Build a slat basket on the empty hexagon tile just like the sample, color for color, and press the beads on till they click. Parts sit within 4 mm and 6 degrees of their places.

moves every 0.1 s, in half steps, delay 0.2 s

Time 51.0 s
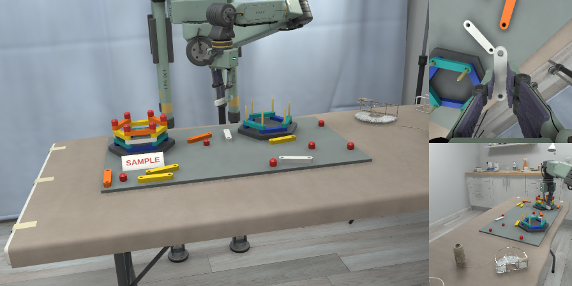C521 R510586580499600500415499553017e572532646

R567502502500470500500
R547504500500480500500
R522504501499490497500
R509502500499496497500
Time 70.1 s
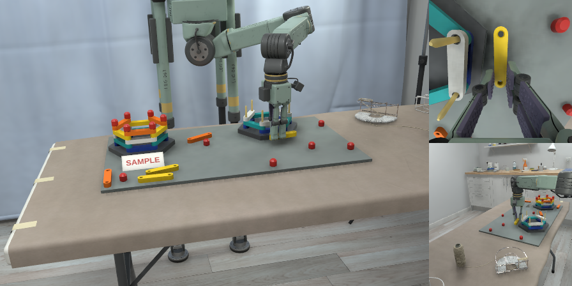C521 R543603547500600500537500407017e571537633

R495422513e492472514
R488452539502504501500
R480478567502508501500
R475494589500512500500
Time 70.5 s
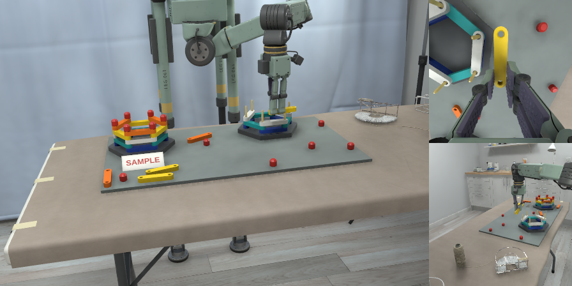C521 R542586551500600500536500407017e570530637

R471500600500512500500
R469502606502512501500
R470502604504512502500e502510585
R473504592504512502500
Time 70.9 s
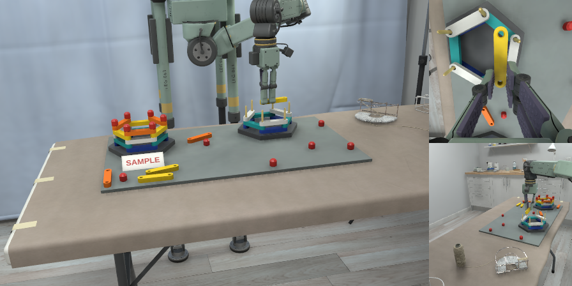C521 R536585572501600499528499404017e571529655

R477506576502510501500
R484506551502506501500
R492504528
R496504512502502501500
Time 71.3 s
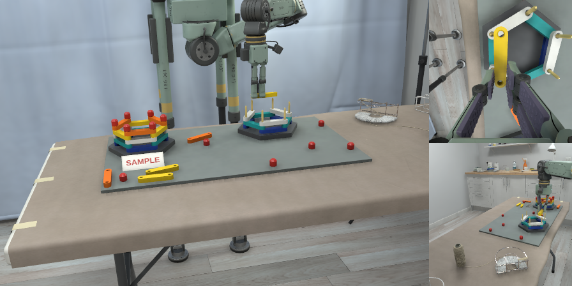C521 R531586588501600499521499402017e570531669

hold
hold
hold
R500508500
R500516500
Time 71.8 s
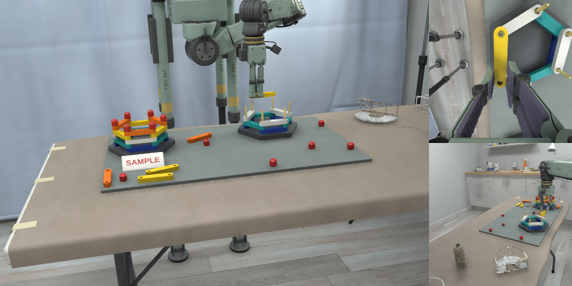C521 R531587589500600500520500402017e570531670

R500522500
R500526500
R500534500
R500538500
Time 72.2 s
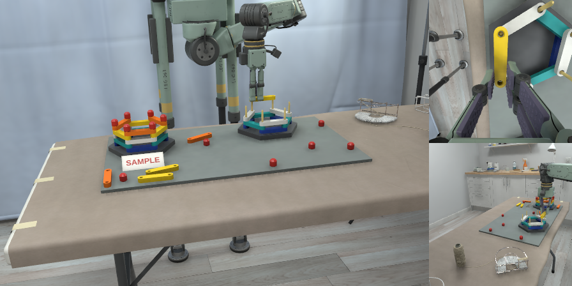C521 R531591589500600500520500402017e571533670

R500530500
R500516500499500502516
R500506500
hold
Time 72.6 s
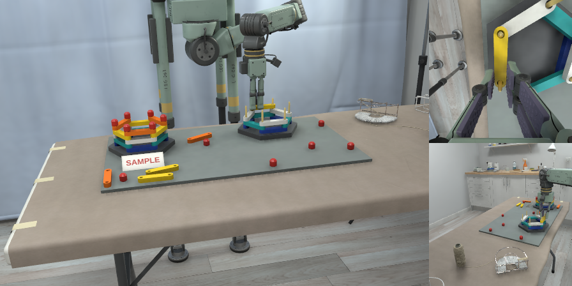C521 R531597589500600500520500402018e572535670

hold
hold
hold
hold
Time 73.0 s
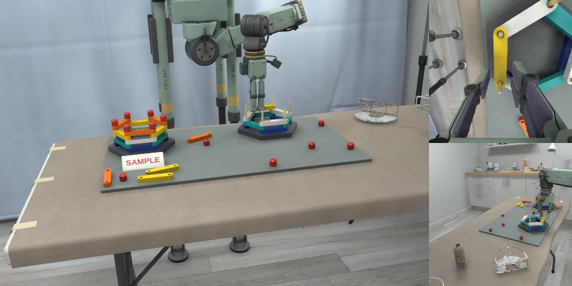C521 R531597589500600500520500402033e572536670

hold
R499482502
R500462500
R496446491e495480488
R486448479e497478471
R472464455e499472438
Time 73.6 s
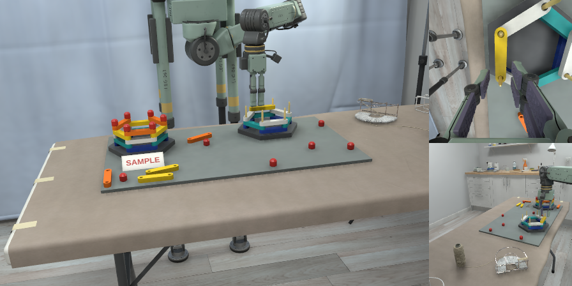C521 R530590589500600499520499402033e571533670

R457484432e499470409
R446496414500502500500e502494381
R442500408e500514368
R441504407e489510372
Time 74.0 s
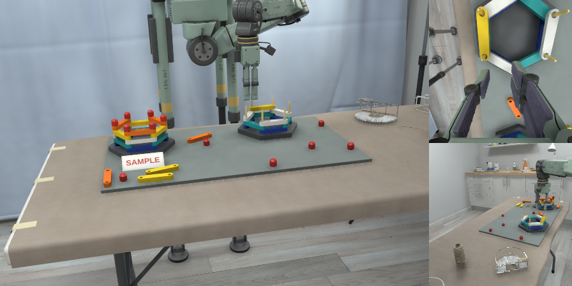C521 R522585576500600500520500402033e571528652

R441508407
R441514407
R442520408
R444524409
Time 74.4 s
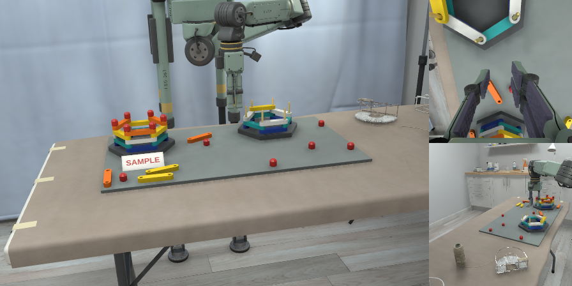C521 R509587556500600501519501402033e566529625

R442526408
R442526408
R444524409e446522410
R442524408498502499500
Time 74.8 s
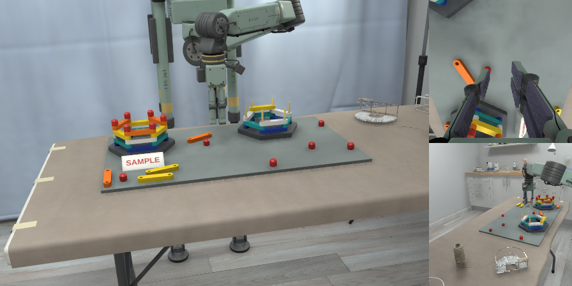C521 R497592536500600501519501402033e556530604

R444526409
R444524409
R444524409497500501494
R442526408
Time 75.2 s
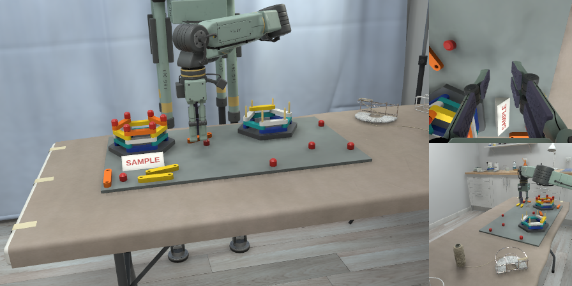C521 R484597517500600501518501402033e541535586

R444526409
R451524417
R461522434
R476516456
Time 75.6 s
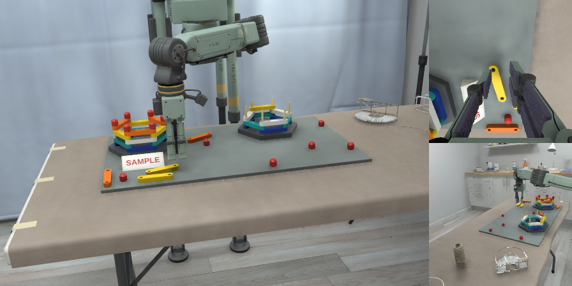C521 R472602498500600501518501402027e523541573

R490508476
R498502490
hold
R501500498
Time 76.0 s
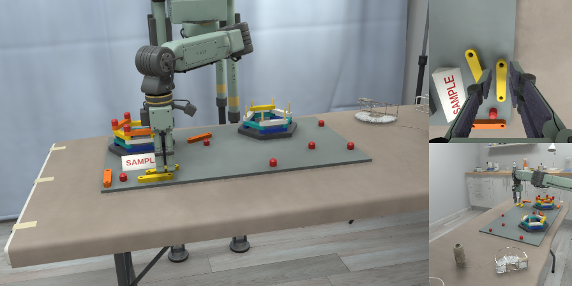C521 R468604492500600501518501402027e515544569

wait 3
R498510499
R497520501
R497528501
R500528500500500500473
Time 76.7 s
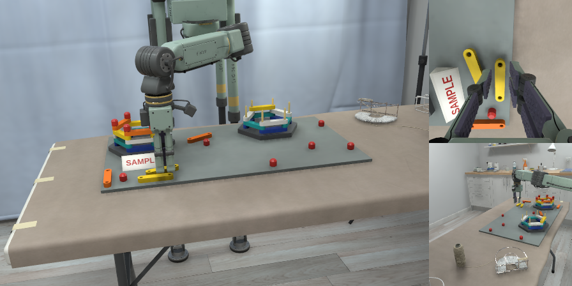C521 R468606492500600500518500402027e515545569

R500522500
R500512500
hold
R500500500
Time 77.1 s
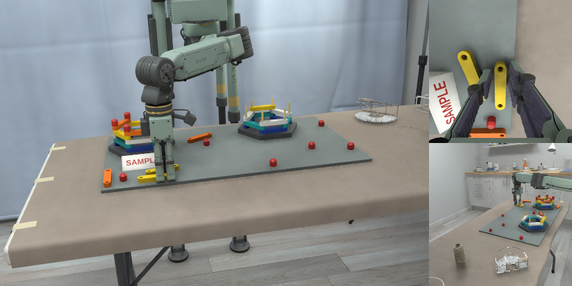C521 R468611492500600500518500402021e515547569

hold
hold
hold
hold
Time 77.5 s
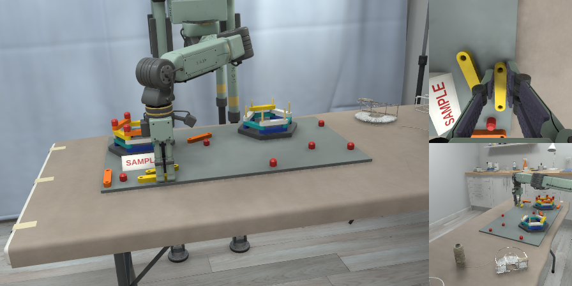C521 R468611492500600500518500402017e516547569

R500482500
R502462501
R511450513500506500500
R525450529500512500500
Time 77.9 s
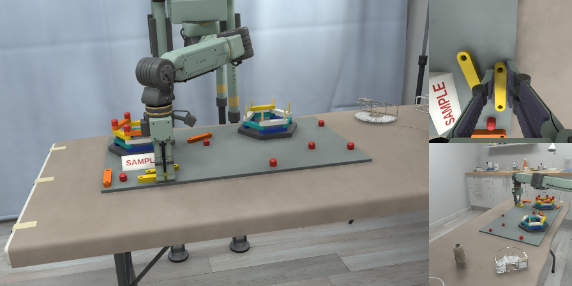C521 R468608492500600500518500402017e515545569

R546458550500520500500
R562470567502528501500
R569478575502532501500
R571480579503534499500
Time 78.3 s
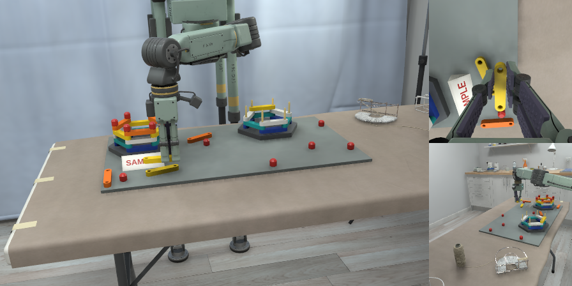C521 R475599500500600499507499400017e529539577

R573478580503534499500e582490567
R573478580503534499500
R572478577502534501500
R572478577502534501500
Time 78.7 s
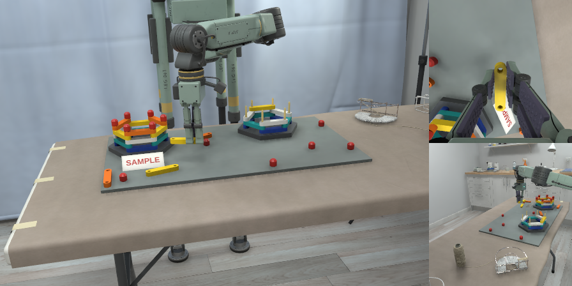C521 R491594516500600499482499402017e547535591

R573478580503534499500
R573478580503534499500
R573478580503534499500
R573480580503534499500
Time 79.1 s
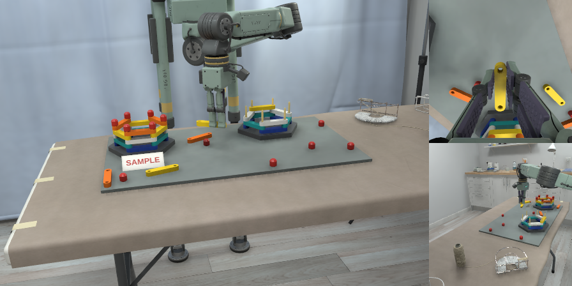C521 R506589533500600499458499409017e561534609

R573488580503534499500e542516591
R573494580502534501500e538526590
R565502569502530501500
R552504555503524499500
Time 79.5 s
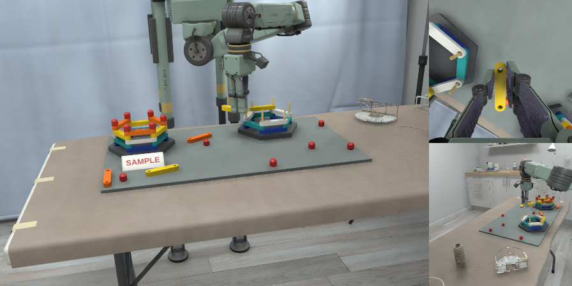C521 R522586550500600499437499422017e570537630

R535506537503516499500
R516504520502508501500
R507502508
hold
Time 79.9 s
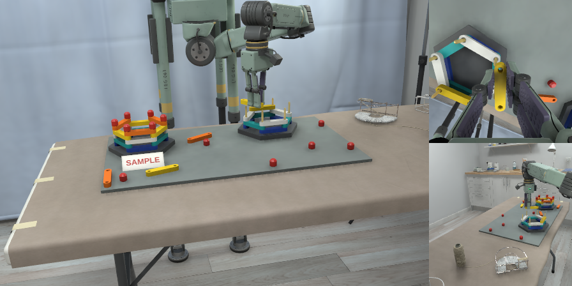C521 R532586560500600499426500433017e573540640

R502500501
hold
hold
hold
R500508500500502500500
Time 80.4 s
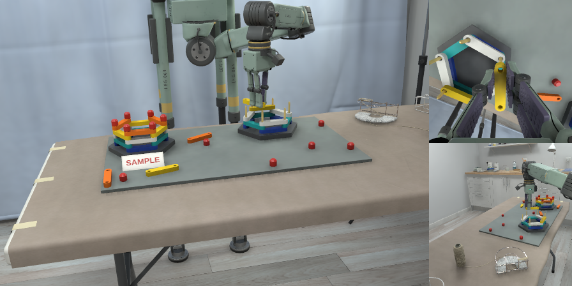C521 R532586561500600500425500433017e573540640

R501518498
R501524498
R500526500
R499534502
R500540500
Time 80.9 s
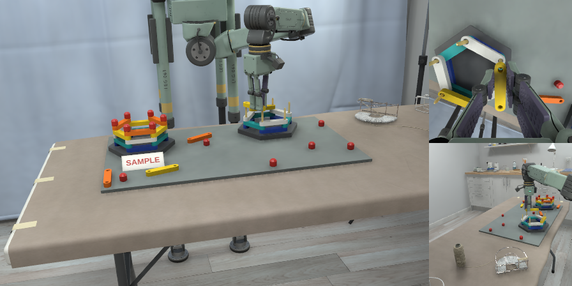C521 R532590561500600500425500434017e574542640

R500530500
R500518500500500500516
hold
hold
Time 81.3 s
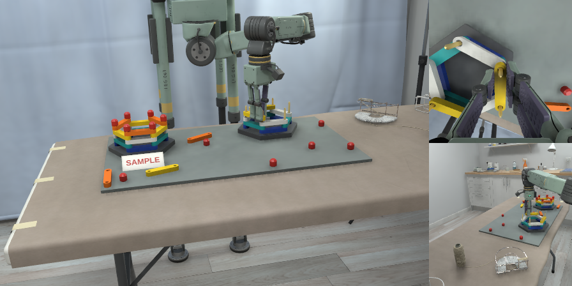C521 R532597561500600500425500434017e575545641

hold
R500500500
hold
hold
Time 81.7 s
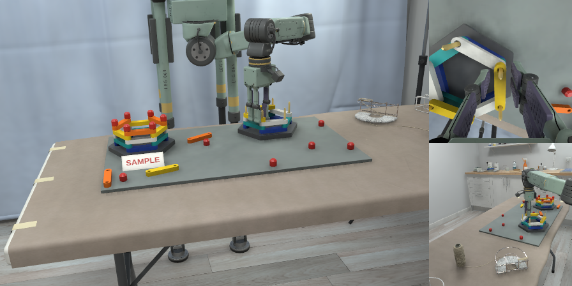C521 R532598561500600500425500434033e575545641

hold
R500482500
R498462499
R494446494500504500500
R486444488500512500500
R473462474500522500500
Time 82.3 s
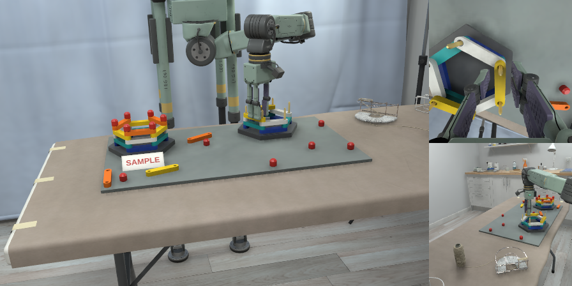C521 R532592561500600500425500434033e574542640

R460482465501532498500
R454498459501536498500
R453504457500536500500
R453508457499536502500
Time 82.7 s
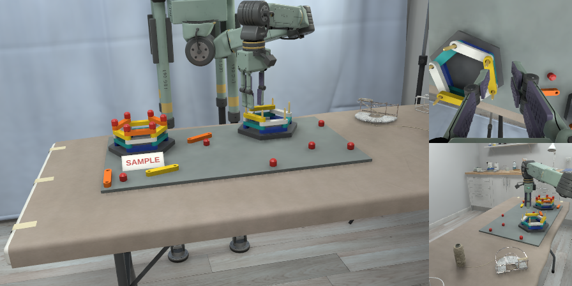C521 R525585555500600500414500449033e571539630

R454510459499536502500e482516440
R452512458498538499500
R455514458498538499500
R454514459500538500500
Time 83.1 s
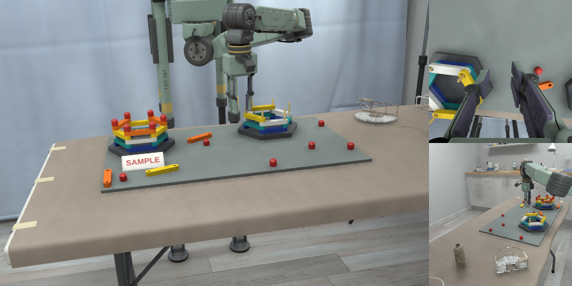C521 R515587546500600501403500474033e567541617

R452512458499538502500
R452514458497538501500
R455514458498536499500
R454512459500536500500
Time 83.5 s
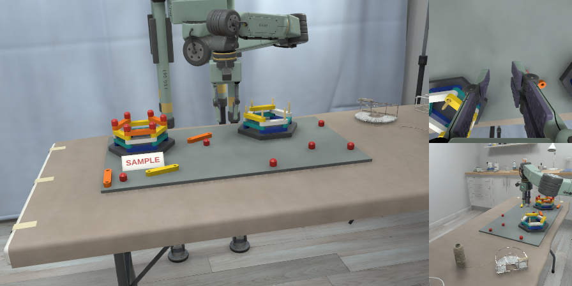C521 R505590537500600500400500503033e561544605

R452512458500536500500
R454514459498536499500
R455512460497536501500
R454512459499538502500
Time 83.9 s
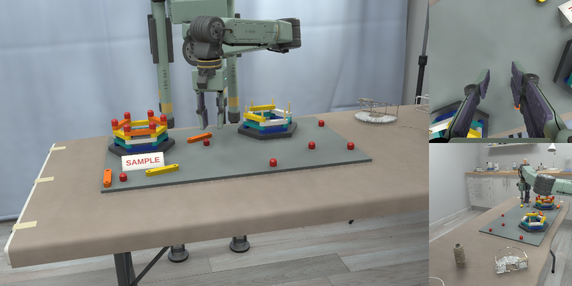C521 R495593528500600501405500530033e553545594

R455514458500536500500
R454514459498536499500
R454512459497538501500
R454512459499538502500
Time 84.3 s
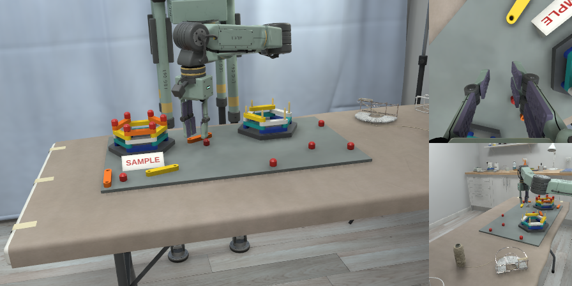C521 R485596519500600501416500555033e543547585

R453514457500536500500
R453514457498536499500
R455514460498536499500
R456518463497534501500
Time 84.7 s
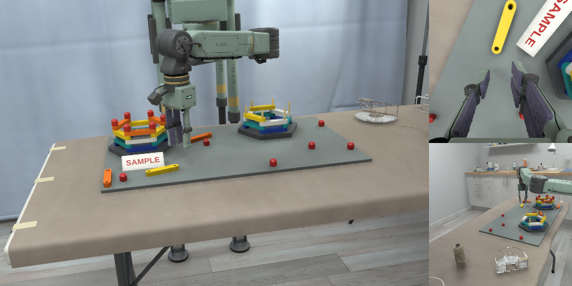C521 R475599510500600501435499576033e532549576

R462524466499530502500
R476522478500520500500
R490514490498510499500
R497506496
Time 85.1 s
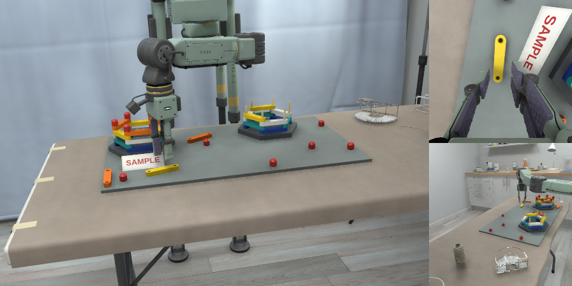C521 R466603503500600501455499589033e523551571

R498504499
hold
hold
hold
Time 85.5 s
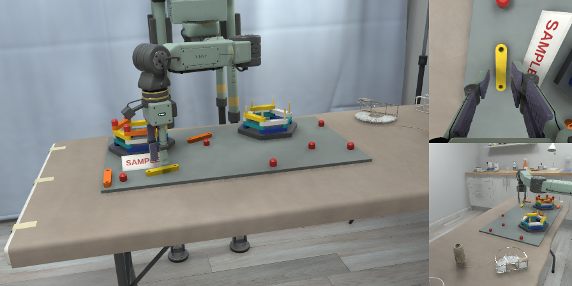C521 R465605502500600500457500590033e522552571

R500508500
R499518502
R501526503
R502528501500500500467
R501522498
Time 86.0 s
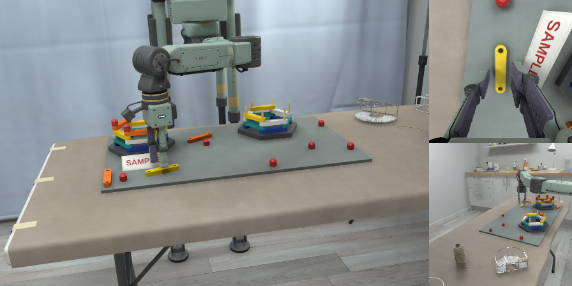C521 R465607502500600500457500590033e523554571

R500512500
hold
R500500500
hold
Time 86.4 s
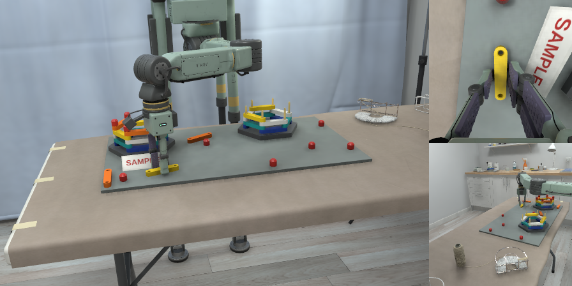C521 R465611502500600500457500590018e523555571

hold
hold
hold
R500484500
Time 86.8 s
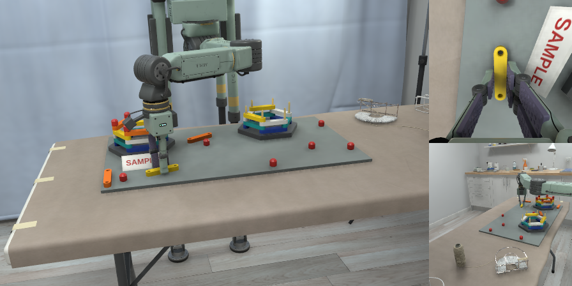C521 R465611502500600500457500590017e523555571

R502464501
R511450508500496500500
R525448520500492500500
R547460539500488500500e551488527
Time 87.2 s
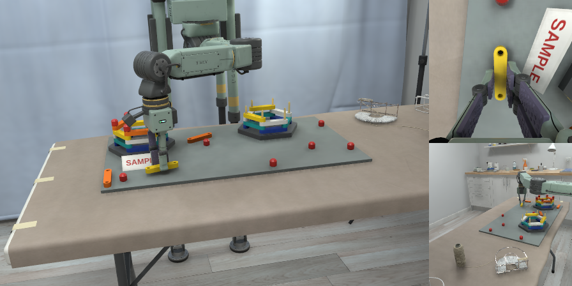C521 R465606502500600500457500590017e524552572

R568472552500484500500
R577480559502480501500
R582480564502478501500
R580480563502480501500
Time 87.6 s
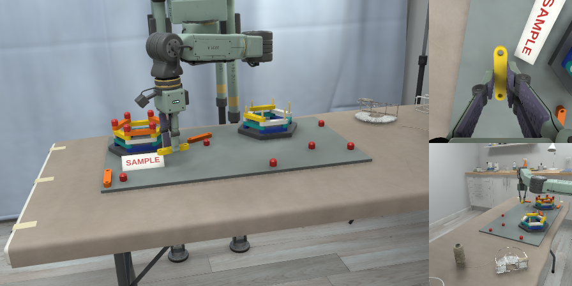C521 R477598511500600499448501585017e539549580

R582480564503480499500
R583478565503478499500
R582478564502478501500
R582478564502478501500e553466583
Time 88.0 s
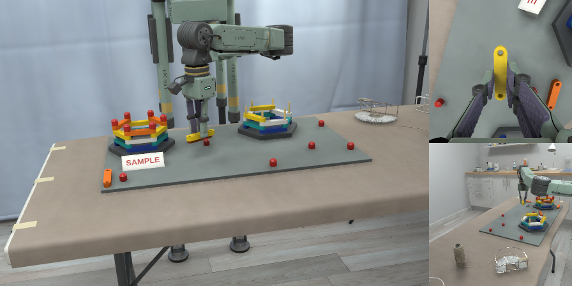C521 R494594525500600499435501576017e554547595

R582478564503478499500e548458589
R580478563503478499500
R580480563502480501500
R582484562502480501500
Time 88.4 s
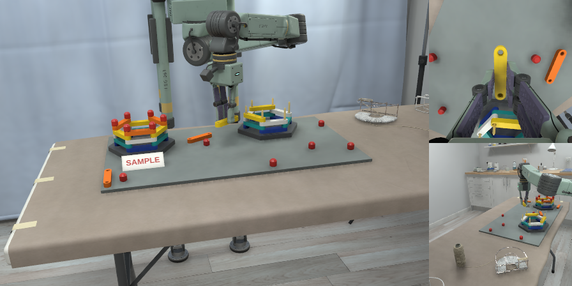C521 R512589538500600499424501564017e565541614

R583488565502478501500
R583494565503478499500
R582498564503480499500e516486593
R583500565502478501500e509474598
